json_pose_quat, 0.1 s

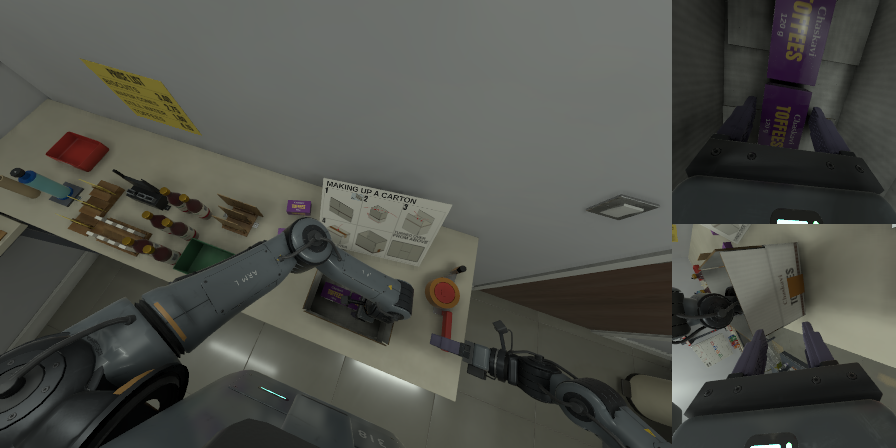R 236 -280 195, 0 76 -65, -1 -65 -76, 50. L 267 -51 34, 0 23 -97, 100 -2 0, 74. Base. Camera 213 19 900, 34 12 -93, 34 -94 0
{"right": {"position": [0.236, -0.280, 0.195], "rotation": [0.417, -0.909, 0.004, 0.001], "gripper": 0.050}, "left": {"position": [0.267, -0.051, 0.034], "rotation": [0.080, -0.710, -0.694, -0.081], "gripper": 0.074}, "base": [0.000, 0.000, 0.000]}

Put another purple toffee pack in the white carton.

{"left": {"position": [0.266, -0.051, 0.062]}}
